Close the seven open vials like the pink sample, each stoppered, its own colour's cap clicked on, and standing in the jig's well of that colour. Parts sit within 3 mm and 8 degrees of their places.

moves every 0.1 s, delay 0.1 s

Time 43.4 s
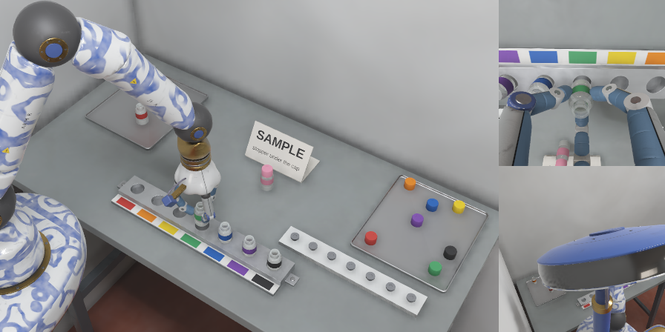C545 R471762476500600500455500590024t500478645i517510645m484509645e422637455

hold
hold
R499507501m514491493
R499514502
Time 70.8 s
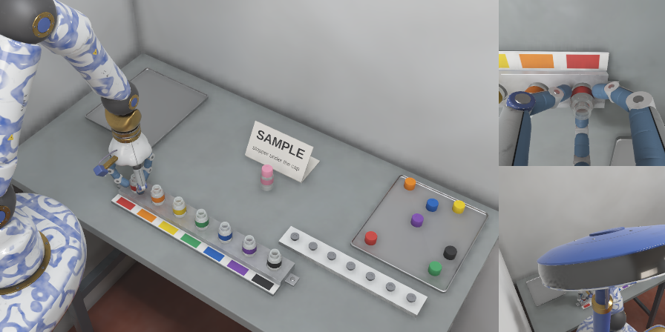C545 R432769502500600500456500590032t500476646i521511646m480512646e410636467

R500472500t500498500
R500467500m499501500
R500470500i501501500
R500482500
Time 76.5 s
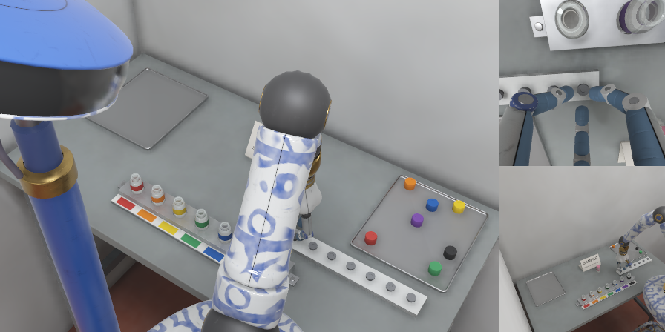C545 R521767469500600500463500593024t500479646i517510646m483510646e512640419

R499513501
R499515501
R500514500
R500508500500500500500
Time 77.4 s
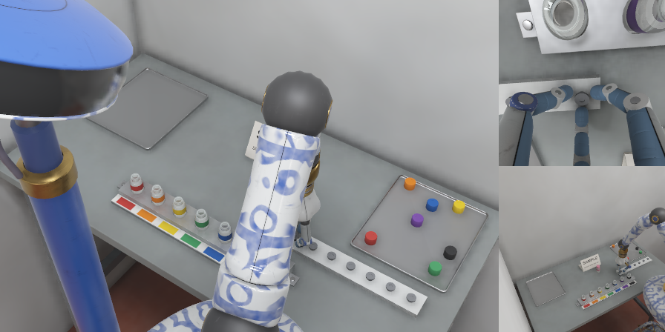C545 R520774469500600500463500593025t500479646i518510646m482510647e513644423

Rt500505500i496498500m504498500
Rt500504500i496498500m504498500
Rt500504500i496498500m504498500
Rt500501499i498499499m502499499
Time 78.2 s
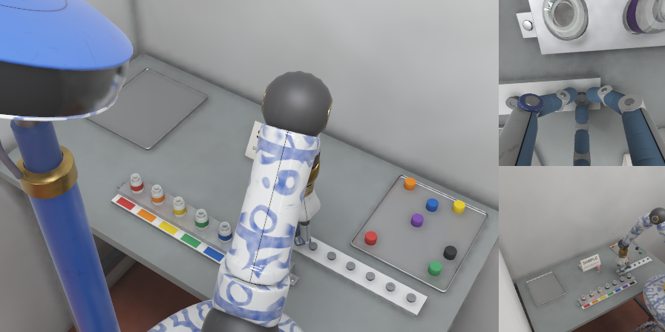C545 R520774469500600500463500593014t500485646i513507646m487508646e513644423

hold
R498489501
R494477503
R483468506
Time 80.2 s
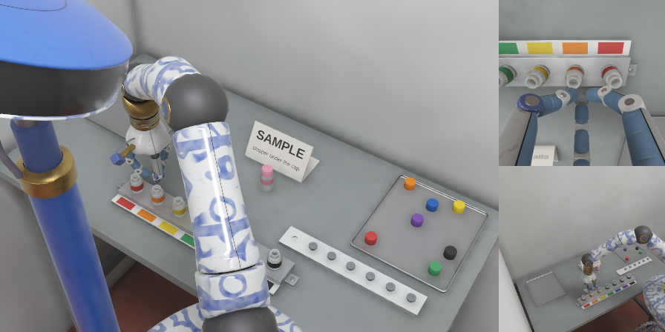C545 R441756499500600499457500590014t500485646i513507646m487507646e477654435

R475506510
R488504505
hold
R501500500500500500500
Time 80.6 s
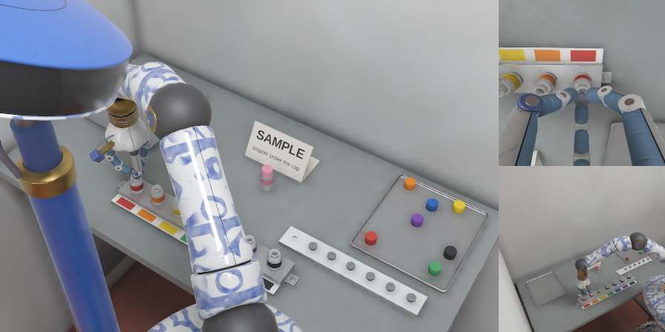C545 R432758502500600500456500590014t500485646i512507646m487507646e470661439

hold
R500500500
hold
hold
hold
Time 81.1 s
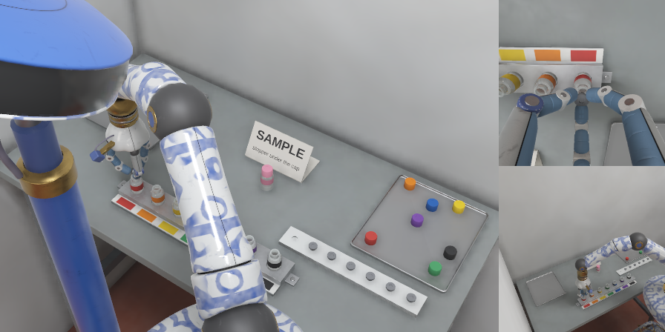C545 R432758502500600500456500590014t500485646i512507646m487507646e470662439

R499502500
R499504501
R499505501
R500504500
R500503500
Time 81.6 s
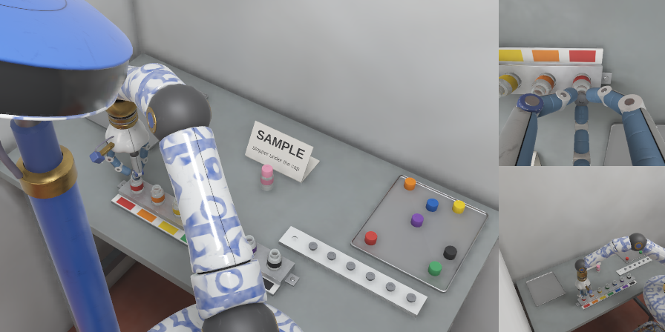C545 R432760503500600500456500590014t500485646i512507646m487507646e470663439

R500503500
hold
hold
hold
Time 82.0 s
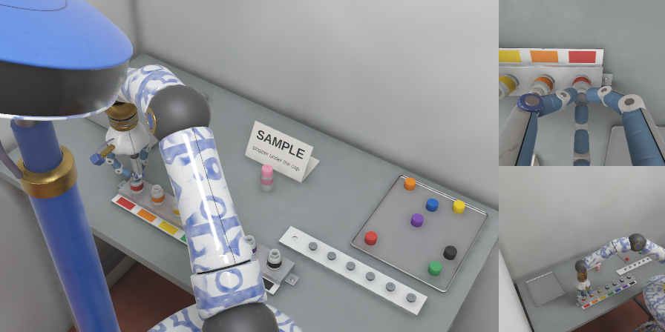C545 R432761503500600500456500590014t500485646i512507646m487507646e469663440

R500502500t500504499i496497498m505497498
R500504500t500501500i499500500m501500500
R501503500t500499500i501501500m499500500
Rt500498500i501501500m498501500
R500500500t500498499i502501499
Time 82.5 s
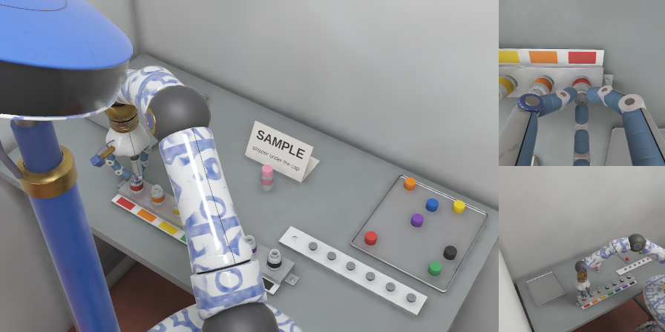C545 R432762503500600500456500590015t500485647i513508646m486508646e469664440

Rt500497500i502501500m498501500
Ri503501500m498501500
R501498499t500497500i503501500m498501500
R505490498i503501500m498501500
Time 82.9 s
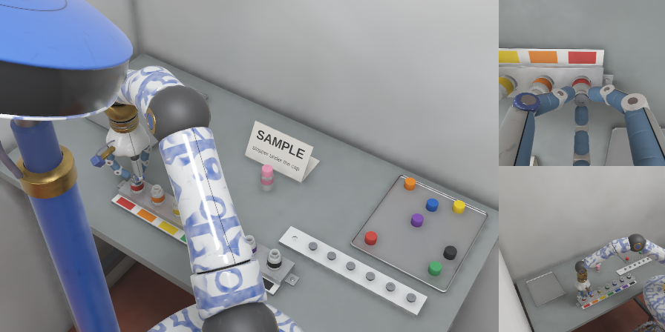C545 R432762503500600500456500590021t500481646i515509646m484509646e469664440

R511482495t500498500
R525482489m499501500
R539486483500501500500
R547492480
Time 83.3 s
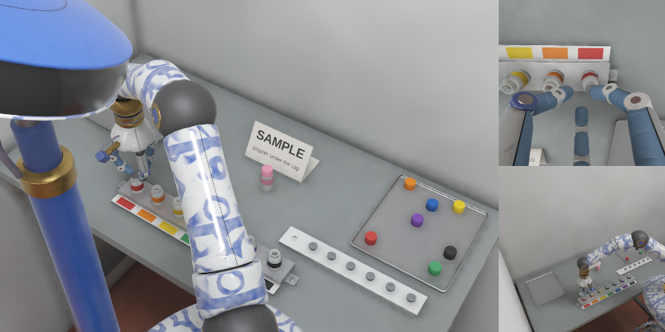C545 R437757500500600500456500590026t500479646i518510646m482510646e473657437

R548498479
R548503479499501500500
R548505480499502500500
R548506480
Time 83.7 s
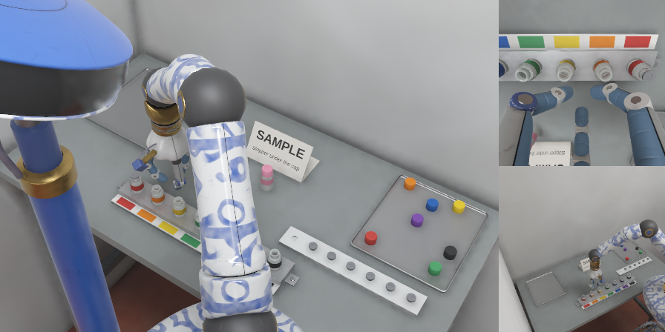C545 R457755492499600500457499590026t500479646i518510646m482510646e484647429

R548506479499502499500
R548506479
R548506480
R548506480500501500500
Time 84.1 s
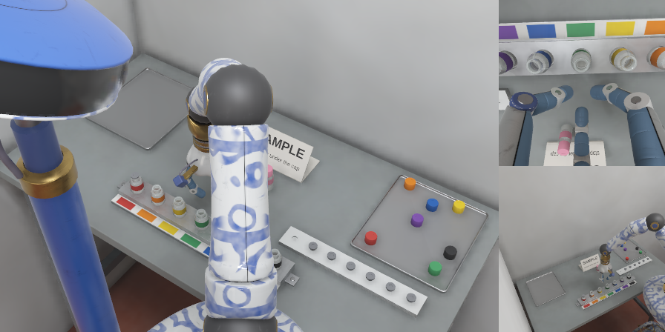C545 R478758484500600500459500591026t500479646i518510646m482510646e494641424

R548506479500502500500
R547506479
R547506480499502499500
R547506480
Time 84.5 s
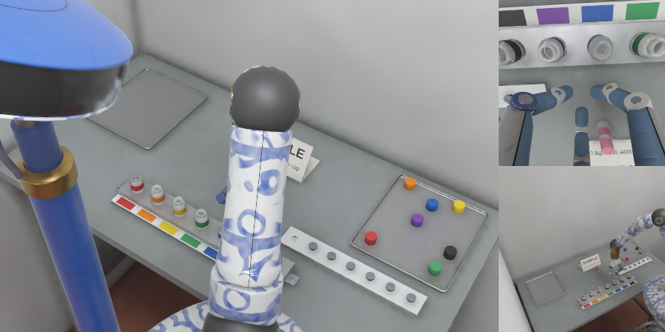C545 R499761475499600501461499592026t500479646i518510646m482510646e503639419

R546507480
R544508481500501500500
R541509482
R533509486
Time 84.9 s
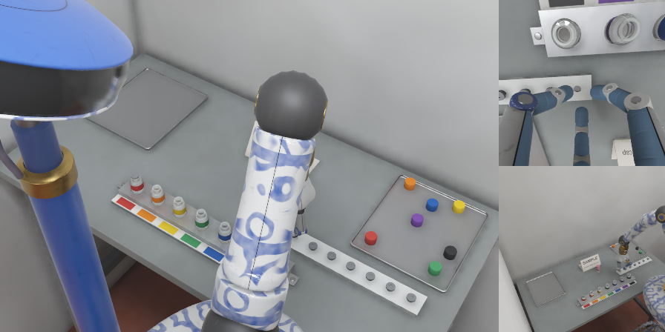C545 R519764467499600500463500593026t500479646i518510646m482510646e512638416

R522508490500501499500
R511505495
hold
hold
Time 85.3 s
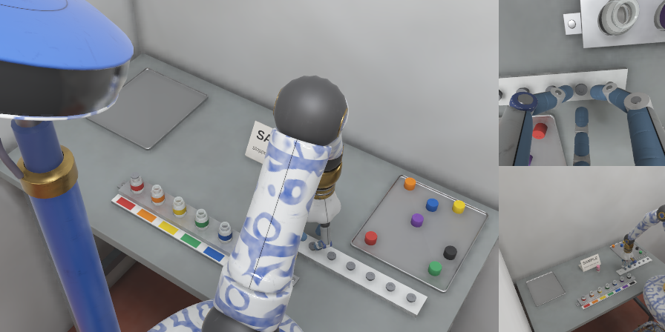C545 R530767463500600500464500593026t500479646i518510646m482510646e517639415

hold
hold
R500507501
R500513501
R500515501
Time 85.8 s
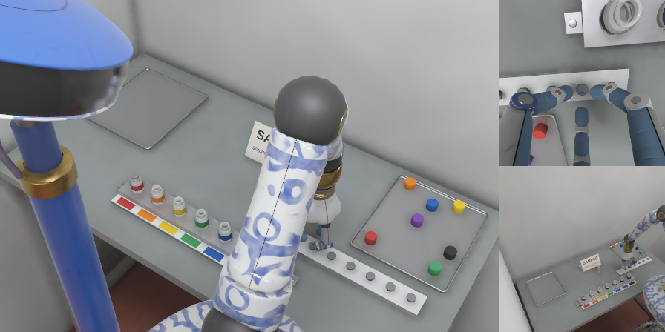C545 R530768463500600500464500593026t500479646i518510646m482510646e517640416

R500513500
R500508499
hold
Ri500501501
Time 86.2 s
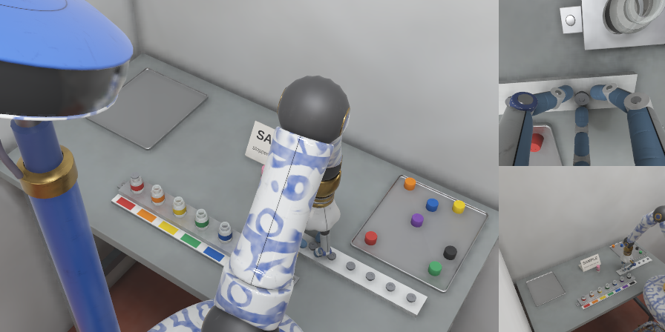C545 R530774463500600500464500593026t500479646i518510646m482510646e518643419

Rt500502501i499500501m501499501
Rt500504501i497498501m503498501
Ri496498500m504498500
Rt500506500i495497500m505497500
Rt500506500i495497500m505497500
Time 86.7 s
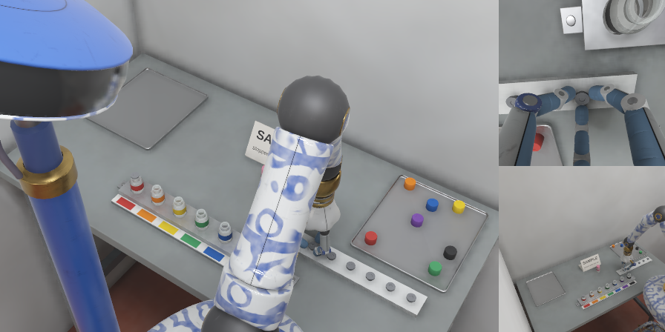C545 R530774463500600500464500593020t500483647i516509647m485509647e518643419

Rt500506500i496498500m505497500
Rt500502498i497499498m503498498
Rt500505497i493496496m507496496
Rt500508495i489494493m511494493
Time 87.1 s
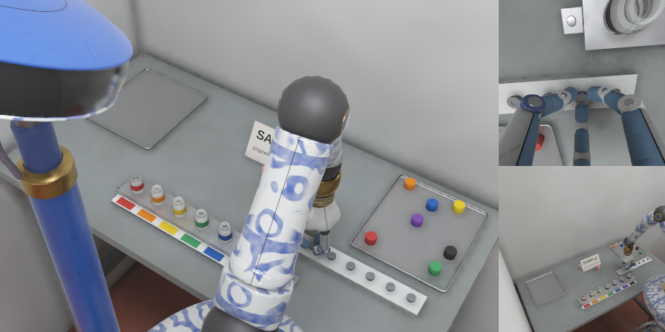C545 R530773463500600500464500593015t500485647i514508647m486508647e518642419

Rt500509496m511494494
hold
hold
R498490501i490494495
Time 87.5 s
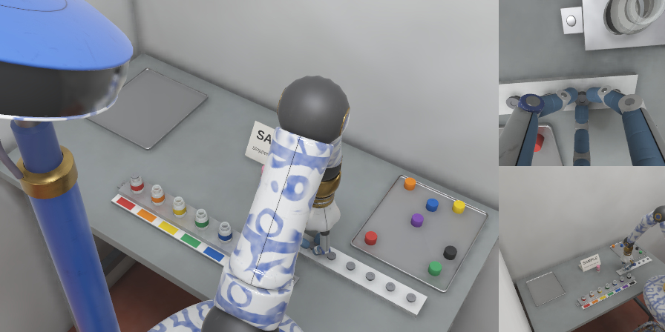C545 R530774463500600500464500593014t500486646i513508646m487507646e518643419

R494478502
R484469506
R473467511
R463473515499499500500
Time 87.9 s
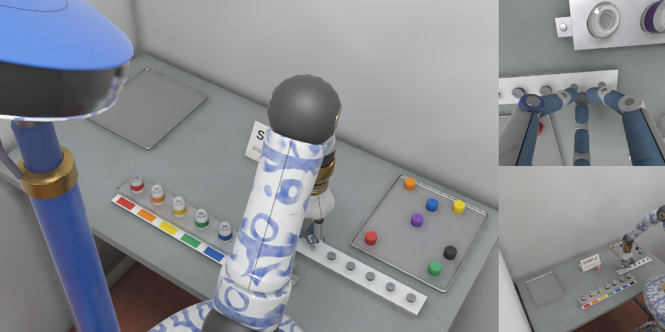C545 R525764465500600501464500593014t500486646i513508646m487507646e515638415

R456481517499498501500
R453489518
R452495519500499500500
R451498519500498500500
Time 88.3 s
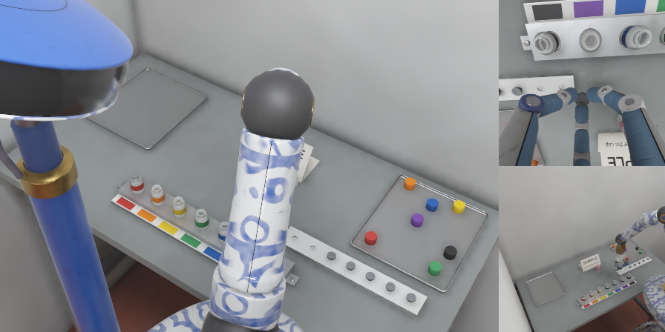C545 R506757472500600500462500593014t500486646i513508646m487507646e506636414

R451499519
R451499519501498501500
R451499519
R451499519500498500500
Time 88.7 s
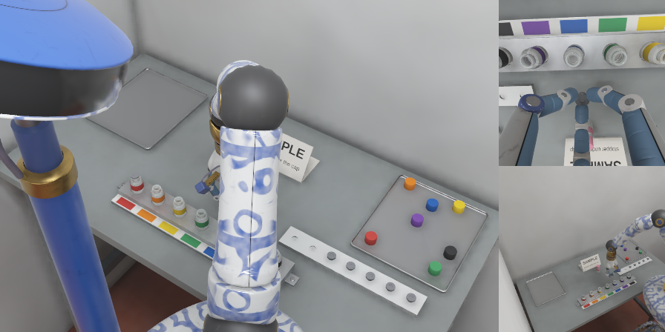C545 R484756480500600500459500591014t500486646i513508646m487507646e498638419

R452500519500498500500
R452500519
R453500518501499501500
R454502517501498501500
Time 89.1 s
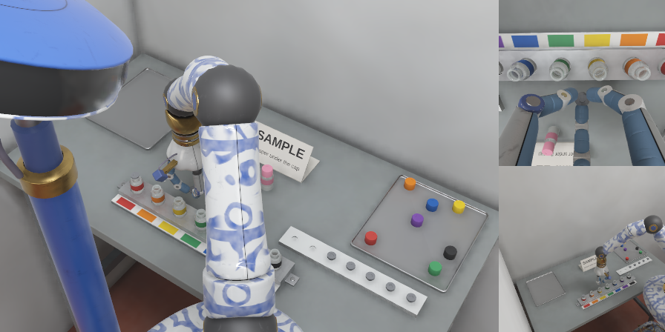C545 R463756487500600499458501591014t500486646i513508646m487507646e489643426

R457503516
R465504513
R476505509501499500500
R488504505i490493494m511495494
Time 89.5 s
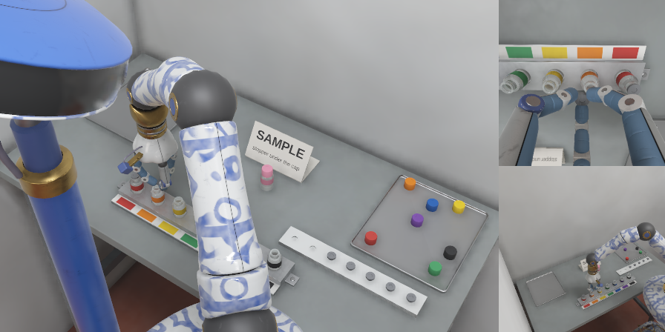C545 R446757493500600500456501590014t500486646i513508646m487507646e480650432

hold
hold
R501500500500500501500
hold
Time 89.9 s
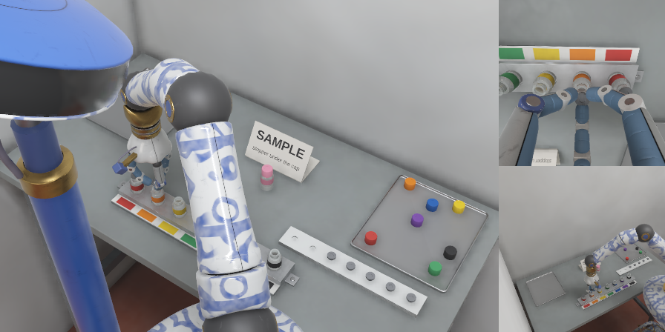C545 R445758494500600500456500590013t500486646i513507646m488508646e478652433

hold
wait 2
R500502499
R500504499
R500505500
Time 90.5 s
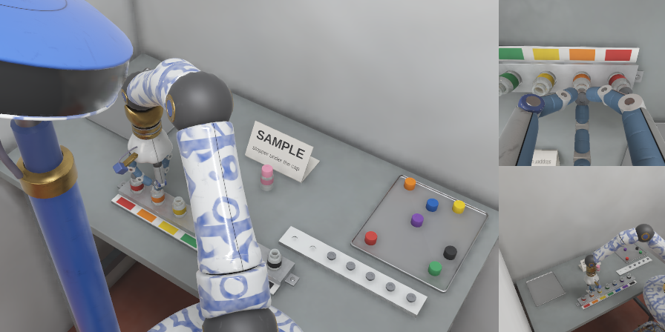C545 R445759494500600500456500590013t500486646i513507646m488508646e478652434

R500504500
R500503500
R501503500
hold
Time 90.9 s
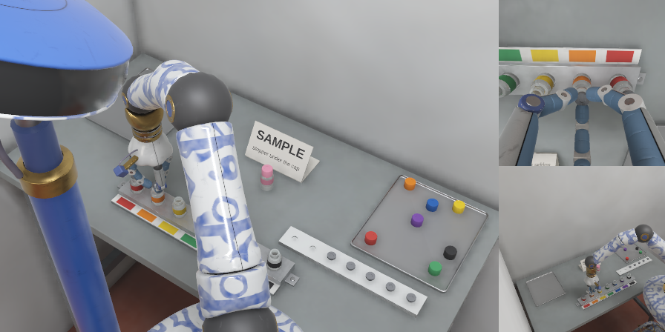C545 R445761494500600500456500590013t500486646i513507646m488508646e478653434

hold
hold
Ri489495495m509494495
hold
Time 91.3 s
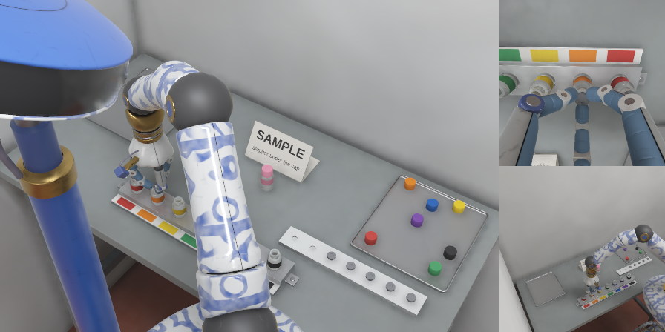C545 R445761494500600500456500590013t500486646i513507646m488508646e478653434

R500501500t500504498i495497498m505497498
R500503500t500499500i500499500m501500500
R500503500i501500500m500501500
R500502499t500499500i502501500m499501500
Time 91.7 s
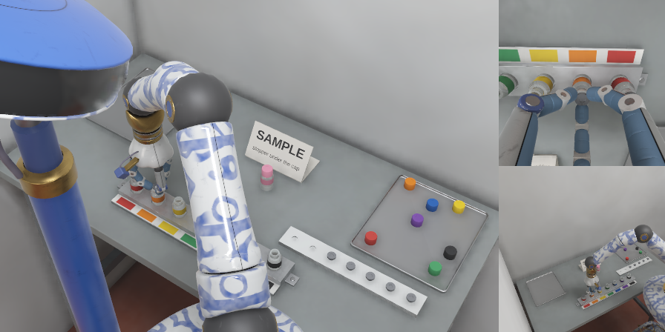C545 R445762494500600500456500590015t500484647i514507647m487508647e478654435

Rt500498499i502501499m498501499
R500500500t500497500i502501500m498501500
Rt500495500i504502500m496502500
Ri503502500
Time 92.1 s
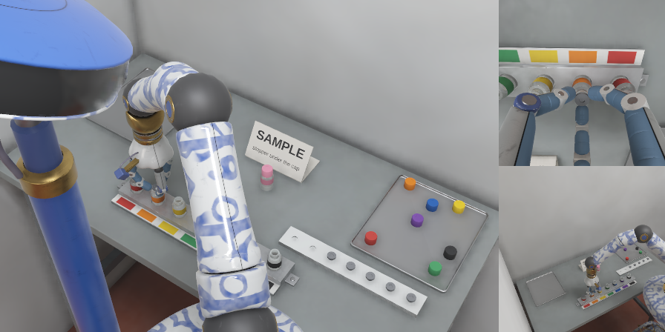C545 R445762494500600500456500590020t500482646i516509646m485509646e478654435

R502494499
R505482498
R517476493
R533477486500501500500
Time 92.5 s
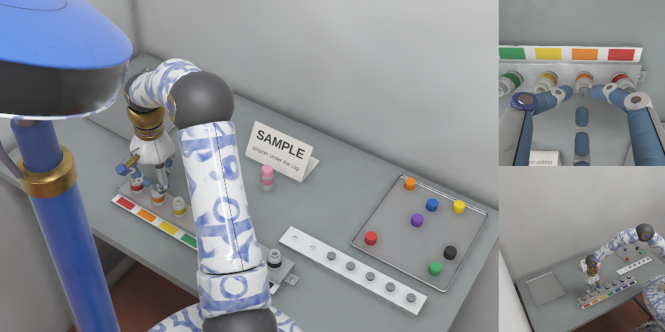C545 R446757493500600500455500590027t500479647i519510646m482511646e479652433

R546484481
R551494478499501499500
R552502478499501499500
R552506479499502500500
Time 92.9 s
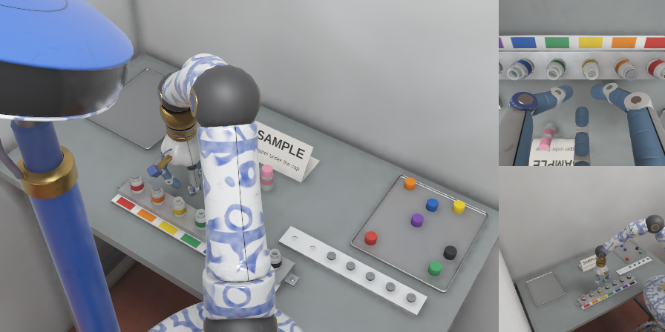C545 R466753486500600500457500590027t500479647i519510646m482511646e488642425

R553508478
R552509478499502500500
R551509478
R551509478500502499500
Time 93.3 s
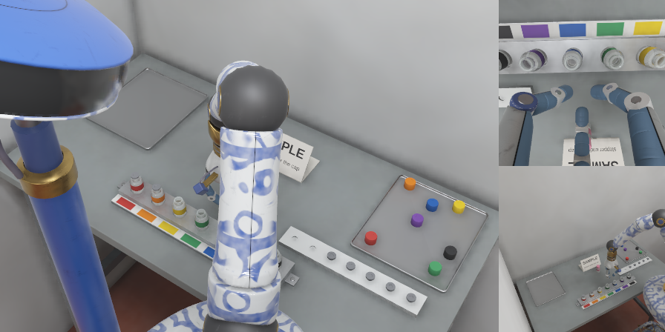C545 R489756477499600500459499591027t500479647i519510646m482511646e498638418

R552509478
R552509479499502499500
R551509479
R550509479500501500500
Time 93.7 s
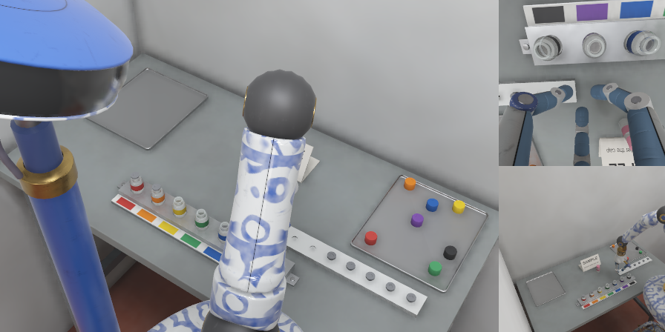C545 R511760468500600500461500592027t500479647i519510646m482511646e506636414

R549509479500502500500
R548510480
R541511483
R531511487
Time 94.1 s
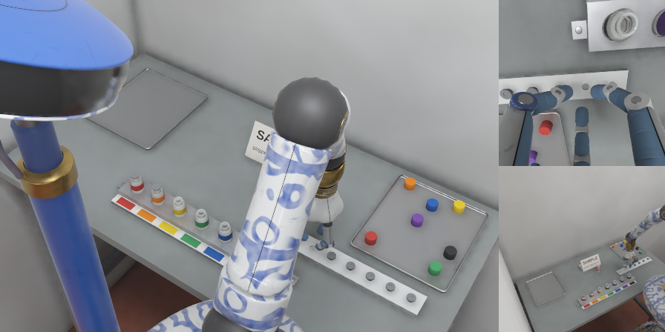C545 R532765459499600500463500593027t500479647i519510646m482511646e516637411

R519508492500501499500
hold
R501501499
hold
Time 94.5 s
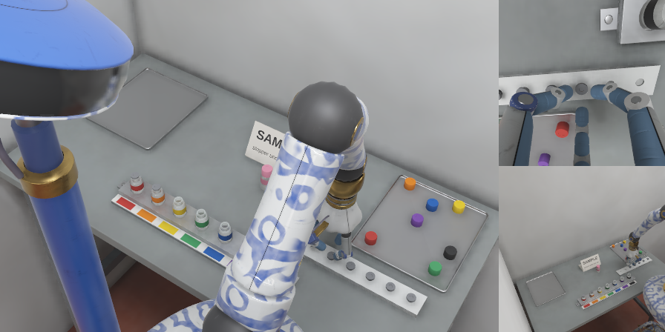C545 R539767457500600500464500593027t500479647i519510646m482511646e521639411

hold
hold
R500506500
R500513499
R500515500
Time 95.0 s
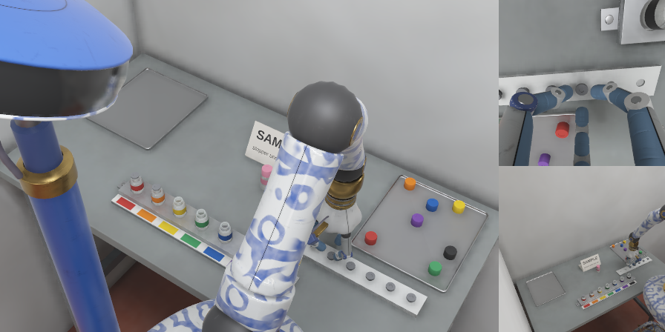C545 R539768457500600500464500593027t500479647i519510646m482511646e521639412

R500513500
R500508500
hold
hold
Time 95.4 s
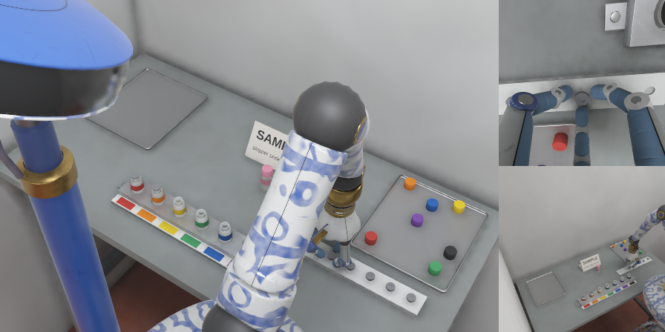C545 R539774457500600500464500593026t500479646i519510646m482511646e523642415

Rt500502500i498500500m501499500
Rt500504500i496498500m503498500
hold
Rt500504500m503498500
Rt500504500i497498500m503498500
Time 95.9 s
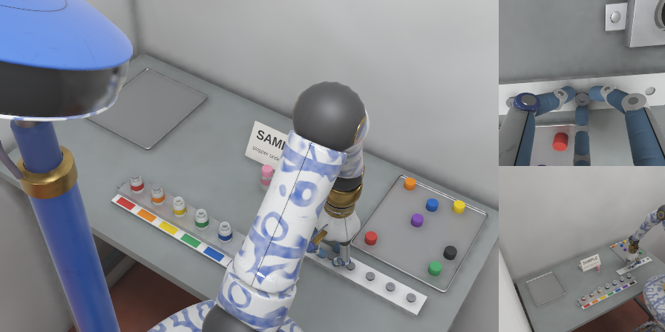C545 R539774456500600500464500593020t500482646i516509646m484509646e523642416

Rt500504500i497498500m503498500
Rt500504500i497498500m503498500
Rt500501499i498499499m502499499
Rt500504497i494497496m506496496
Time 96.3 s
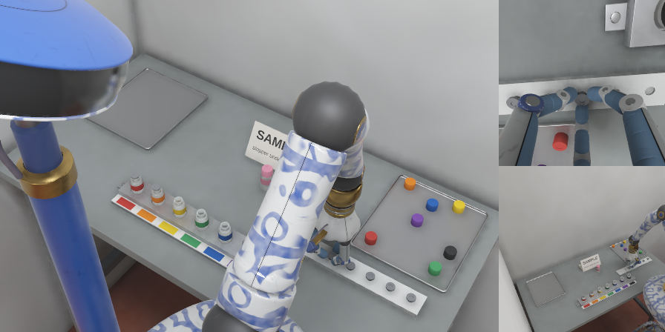C545 R539774456500600500464500593016t500485647i514508647m486508647e523642415

Rt500508496i490494494m510494494
hold
hold
R498488501t500507497
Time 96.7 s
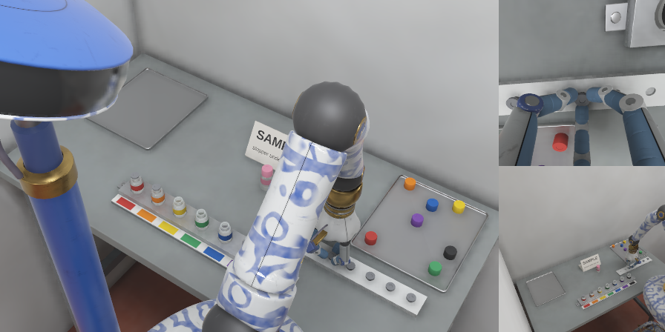C545 R539774456500600500464500593014t500486646i513507645m487508645e523642416

R493476503
R481467506
R468466511500499500500
R458473516
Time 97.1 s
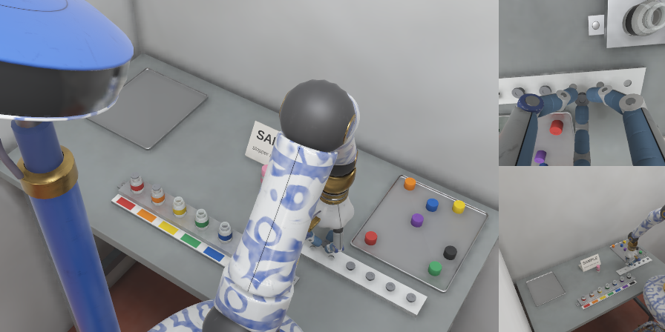C545 R534763458500600500464500593014t500486646i513507645m487508645e518637411

R451483519500498501500
R449491520
R448496519499498500500
R447498519500498500500
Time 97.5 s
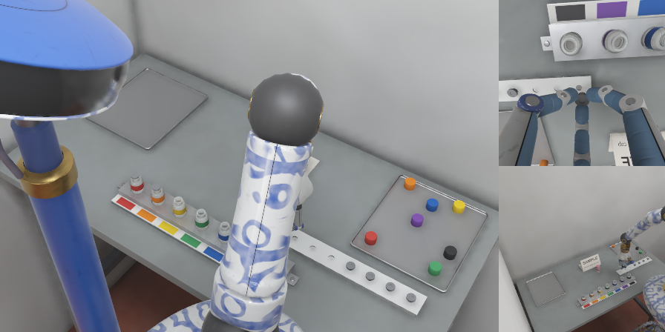C545 R513756466500600500462500592014t500486646i513507645m487508645e508634409

R447499520500498501500
R448500520500498501500
R448500520
R448500519501498500500
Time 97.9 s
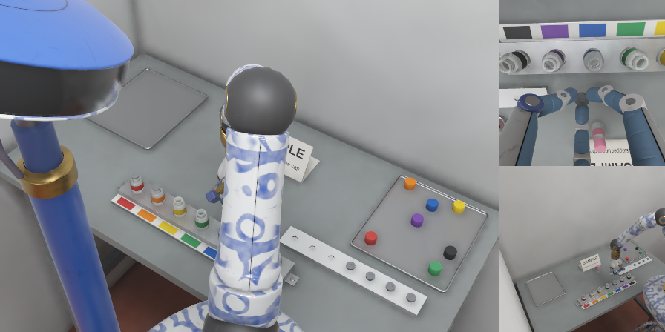C545 R489756474500600499459501591014t500486646i513507645m487508645e500636416

R448500519
R450501519500498501500
R453503518500498501500e477513516
R463505514
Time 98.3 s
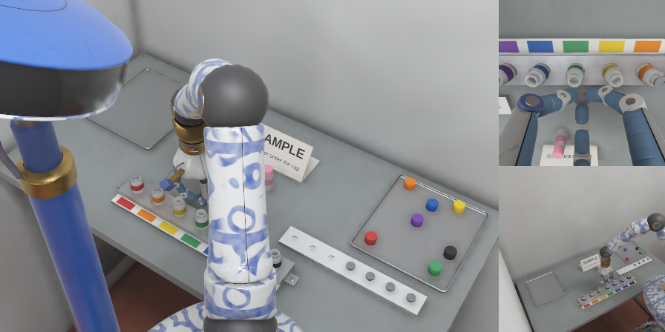C545 R467757482500600499457501590014t500486646i513507645m487508645e491641423

R473505509
R487503505
R496501502
hold
